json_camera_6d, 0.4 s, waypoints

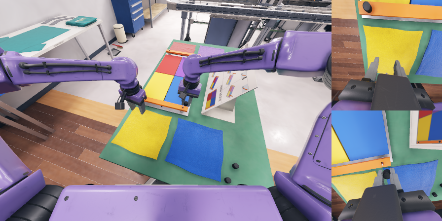R 107 -41 578, 0 59 81, 95 25 -18, 21. L -131 -8 523, 0 58 82, 91 35 -24, 44. Base. Head 0 54. Camera 561, 0 -58 -81
{"right": {"position": [0.107, -0.041, 0.578], "rotation": [0.306, -0.769, 0.560, 0.952, 0.247, -0.181], "gripper": 0.021}, "left": {"position": [-0.131, -0.008, 0.523], "rotation": [0.423, -0.741, 0.521, 0.906, 0.347, -0.243], "gripper": 0.044}, "base": [0.000, 0.000, 0.000], "head": [0.002, 0.949]}

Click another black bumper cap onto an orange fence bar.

{"right": {"position": [0.098, -0.053, 0.587], "rotation": [0.307, -0.772, 0.557, 0.952, 0.250, -0.178], "gripper": 0.000}, "left": {"position": [-0.128, 0.011, 0.509], "rotation": [0.434, -0.733, 0.524, 0.901, 0.354, -0.252], "gripper": 0.044}, "base": [0.000, 0.000, 0.000], "head": [0.002, 0.948]}
